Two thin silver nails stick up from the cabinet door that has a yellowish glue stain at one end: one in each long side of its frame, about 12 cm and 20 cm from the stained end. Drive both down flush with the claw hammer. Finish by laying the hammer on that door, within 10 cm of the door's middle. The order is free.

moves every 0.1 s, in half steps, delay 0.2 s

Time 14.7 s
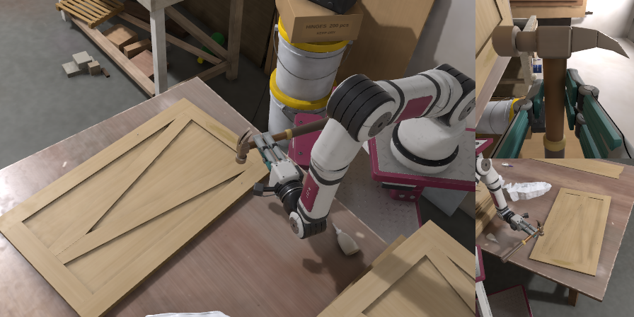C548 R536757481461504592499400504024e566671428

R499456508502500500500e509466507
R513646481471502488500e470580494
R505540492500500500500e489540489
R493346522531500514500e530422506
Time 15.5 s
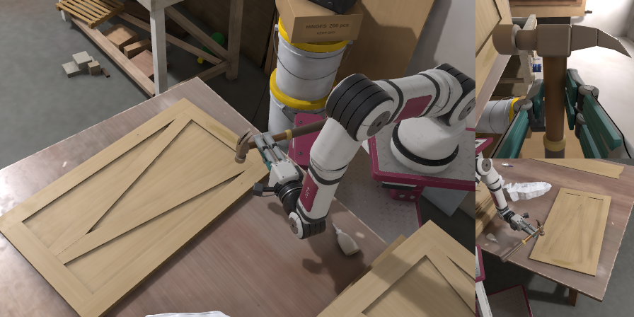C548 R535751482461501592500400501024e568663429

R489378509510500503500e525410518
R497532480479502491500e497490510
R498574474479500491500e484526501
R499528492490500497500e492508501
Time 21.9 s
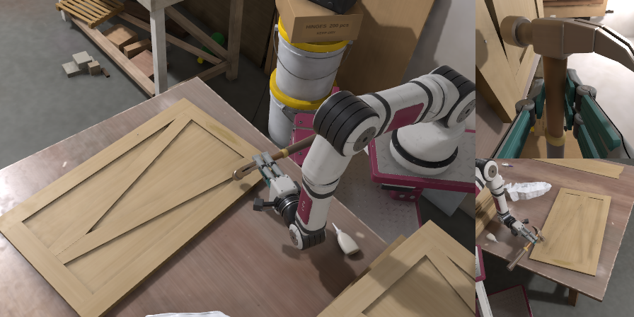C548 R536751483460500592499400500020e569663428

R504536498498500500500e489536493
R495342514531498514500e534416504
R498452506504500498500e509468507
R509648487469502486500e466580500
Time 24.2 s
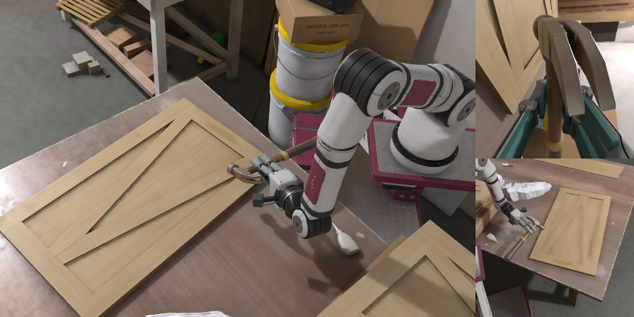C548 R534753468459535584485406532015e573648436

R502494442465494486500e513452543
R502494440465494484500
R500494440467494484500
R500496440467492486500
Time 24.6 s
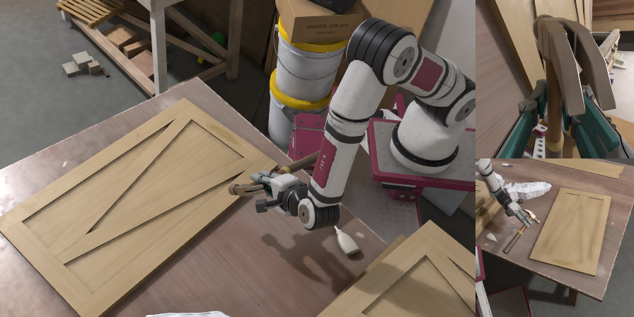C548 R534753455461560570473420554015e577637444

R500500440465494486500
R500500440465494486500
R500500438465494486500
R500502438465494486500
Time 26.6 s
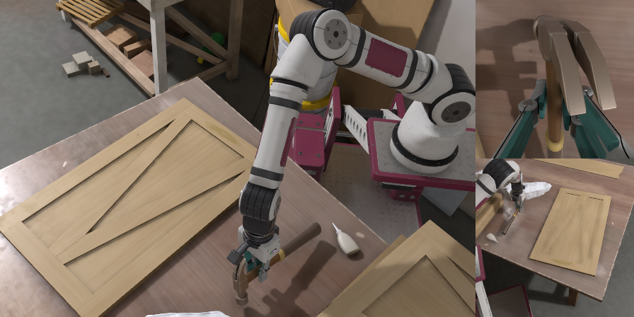C548 R532770404508599493432511572015e555653471

R495504510
R489500517
R485500521
R483504521
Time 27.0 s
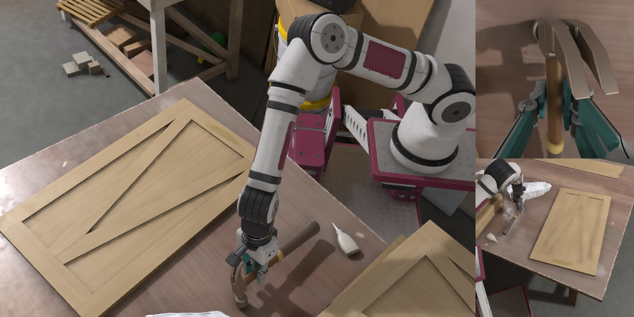C548 R531772406508599492432511572016e554655472

R485508519
R487510517
R487516517
R487522517
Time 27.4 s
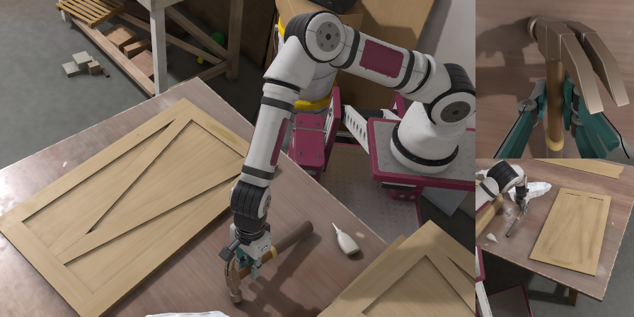C548 R528773409508599492432512572017e552657474

R489528517
R495528512
hold
R502504502
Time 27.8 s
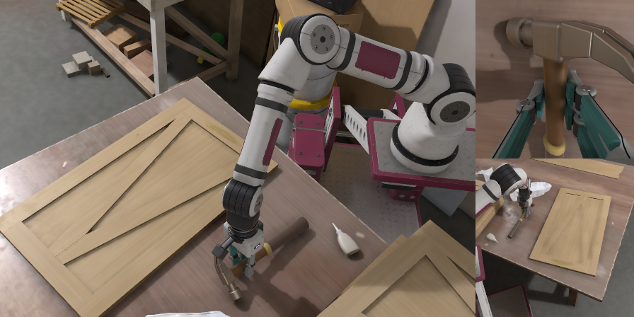C548 R524778413509599492432512573020e550661476

R504500502500498502490
hold
hold
hold
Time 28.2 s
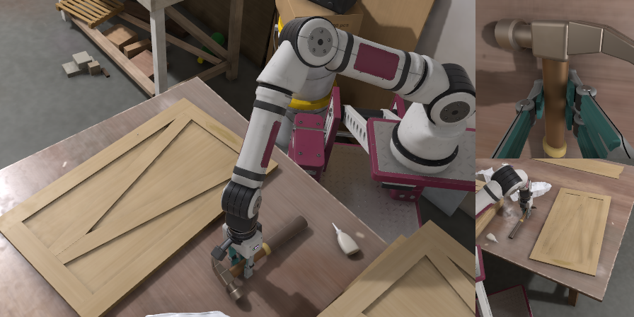C548 R524779413509599492432512573020e550661476

hold
R502492502500500500500
hold
hold
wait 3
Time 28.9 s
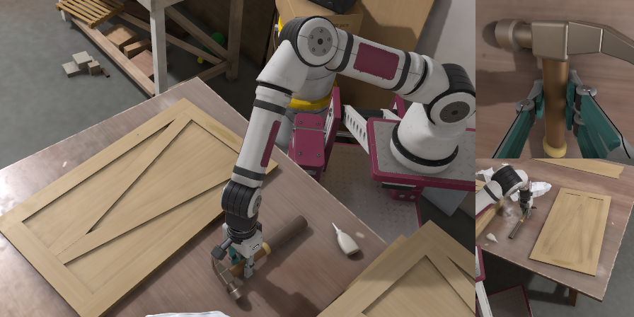C548 R524779413509599492432512573020e550661476

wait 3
R502496502500500500510
R502496502500500500507
hold
hold
R502498502500500500509
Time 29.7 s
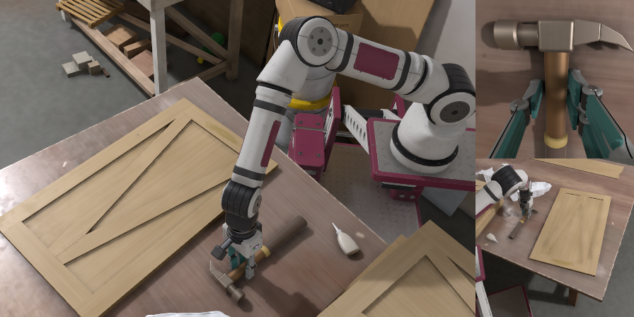C548 R524778413509599492432512573027e550661476

R502498500500500502500
R502498500
hold
hold
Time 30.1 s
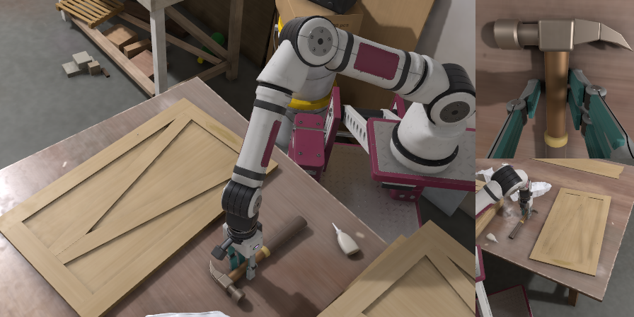C548 R524779413508599492432512573036e550661476

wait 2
R496500498
R492502495
R493504492
R498506496500500500500
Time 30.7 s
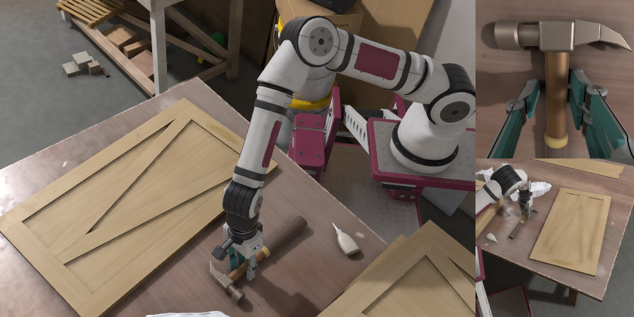C548 R524779413508599492432511573036e550661475

R500506498500500500464
hold
hold
hold
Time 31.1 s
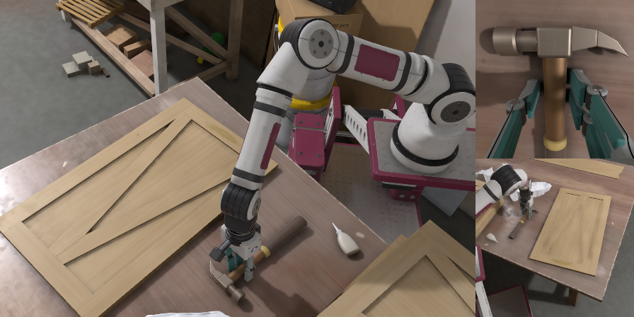C548 R523779412507600493433510573032e550661474

hold
hold
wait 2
R504474504502500502500
R505446512506502506500
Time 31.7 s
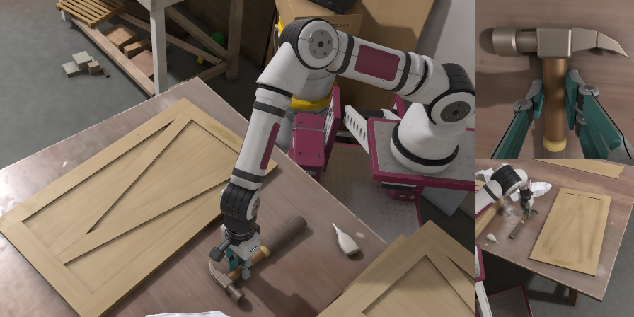C548 R523779412507599493433510573024e550661474

R506430526515502509500
R506434536521504513500
R507446542525504516500
R507454550527506518500
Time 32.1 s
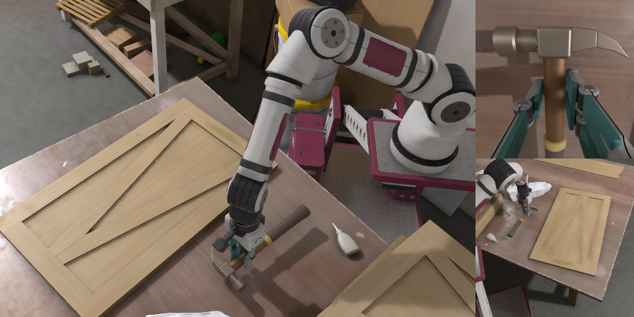C548 R524768417501600503434499575024e556650472

R510460553529506520500
R510462553529506518500
R509464551531506518500
R510466553531506520500
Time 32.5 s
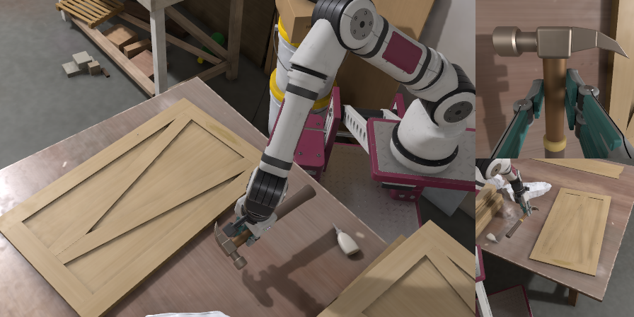C548 R525761428488596523439474575024e565639465

R509470551531506520500
R510470553531506520500
R510474553531506520500e516496471
R510476553529506520500e512502471
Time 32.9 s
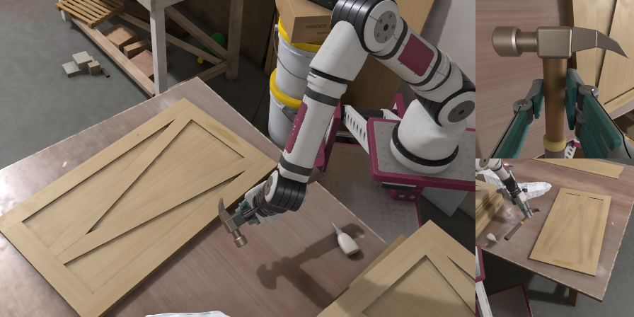C548 R527756439476586545448449569024e572635457

R510480553529506518500
R509482551531506518500
R509486551531506518500
R511488551531506520500
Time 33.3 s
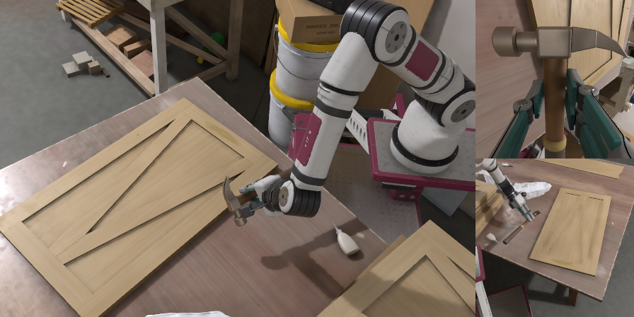C548 R529752450468570564459429558024e574636451

R511490551531506520500
R509492551531506520500
R512496553531506518500
R512498553531506518500
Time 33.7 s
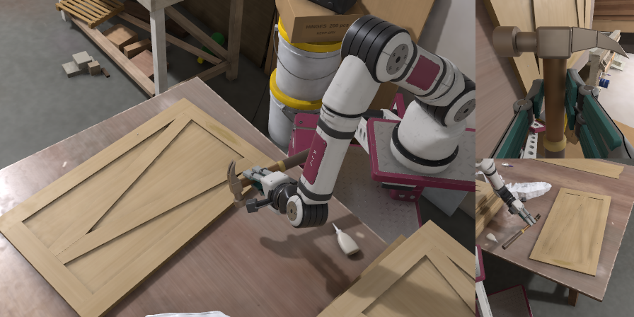C548 R531751461462549579473413541024e574642442

R511500551531504520500e480556467
R511502551529506520500e480562467
R509504546527506516500e486556467
R508504538523504515500e486554473
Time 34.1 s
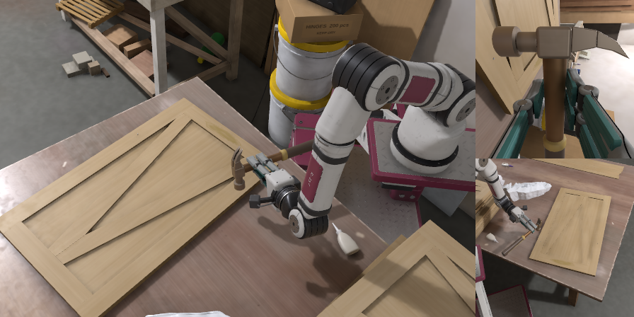C548 R533752471460527588486404524024e571650437

R508500528517502511500
R505498520511502507500
hold
R502496504
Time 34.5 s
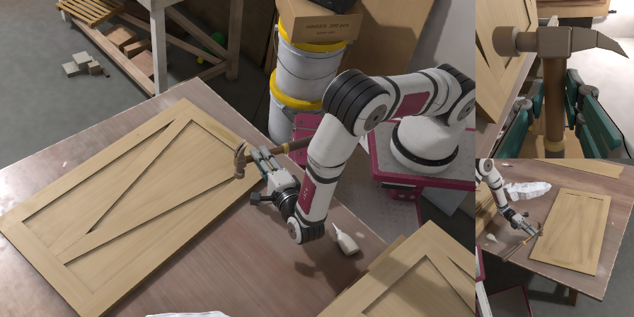C548 R534754478461510592496401509024e568660431

hold
R502496502502500500500
hold
R502498502
R508522505
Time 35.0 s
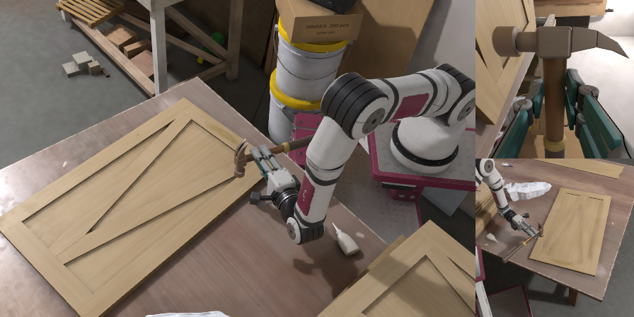C548 R534754479461508592497400508024e568662431

R514544507
R514546507
R511532507
R506514504
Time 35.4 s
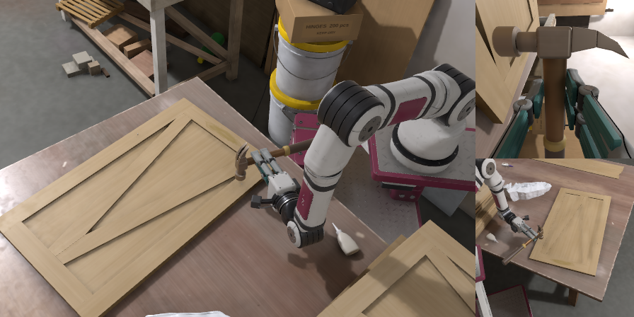C548 R535759480462508592497400508024e566667429

hold
hold
hold
R500498502
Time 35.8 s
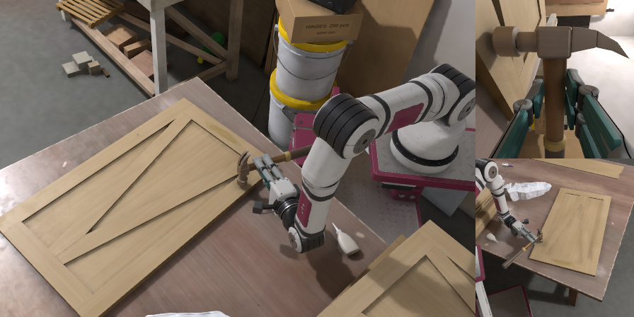C548 R537764480461508592497400508024e566672428

R500502502
R502506502
R502506502
R502506502
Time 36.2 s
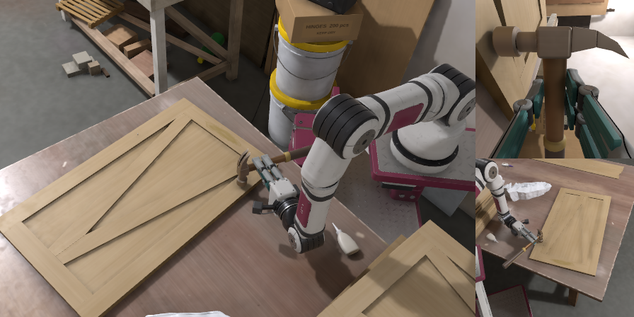C548 R536766480462509592497400508024e565673427

R500494502
hold
hold
hold
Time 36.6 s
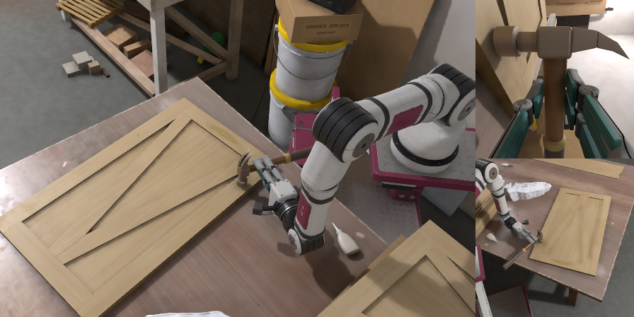C548 R537766480461508592498400508024e565674427

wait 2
R497392510523500509500
R495330516535500516500e534420502
R502488502500500502500e498498504
R509668483469502486500e462596496
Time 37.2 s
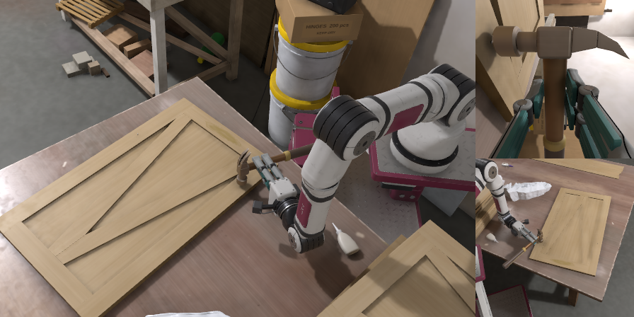C548 R536752481461497592501400497024e569663428

R504540494498500498500e491536491
R497348516529500512500e530424504
R500454506504500500500e508470505
R509648487469500488500e468580500
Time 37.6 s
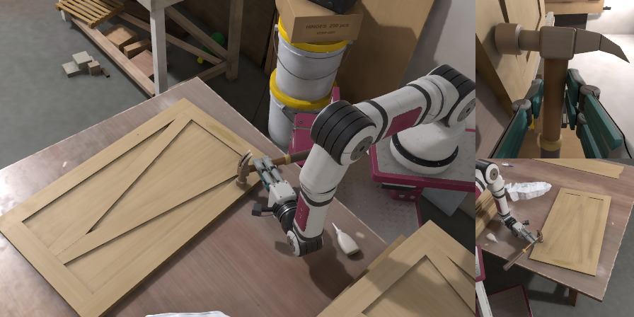C548 R536763480461503592500400503024e566673426

R502538496498500498500e491532493
R495346516531500512500e532420502
R500452506506500500500e508472503
R509648487471502488500e468582498
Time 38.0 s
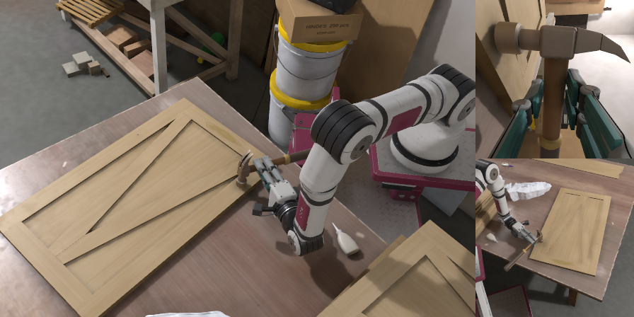C548 R536763480461503592500400504024e566673426

R504536496498500498500e491534493
R493330516531498512500e536410506
R488370507508500501500
R493526482477502491500
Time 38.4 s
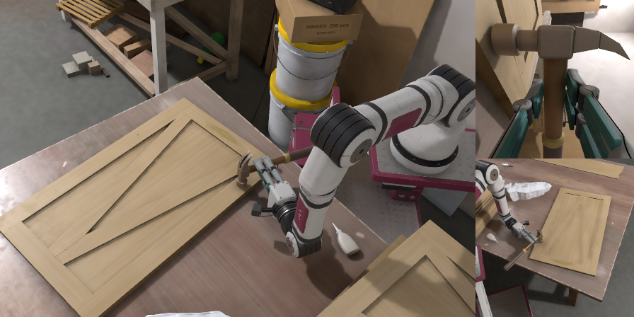C548 R536756481461498592500400498024e569665427

R495568478479500491500
R500526494490500497500
hold
hold
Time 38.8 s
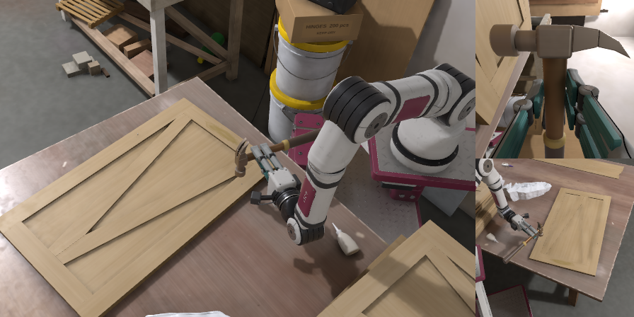C548 R534754479462506592497400506024e569663429

R504438524525500510500
R509414540537500518500e507502489
R517556509502500502500e479562489
R519688477469500486500e461612489
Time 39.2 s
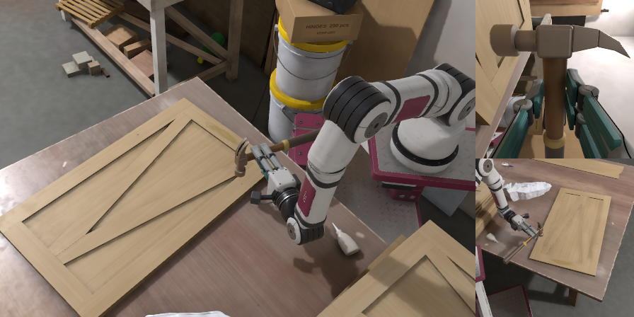C548 R535747482462496592501400496024e570662428

R505544492496500496500e491532493
R492342529529500512500e529416508
R499456510504500500500e506470506
R513642477471500488500e474576496
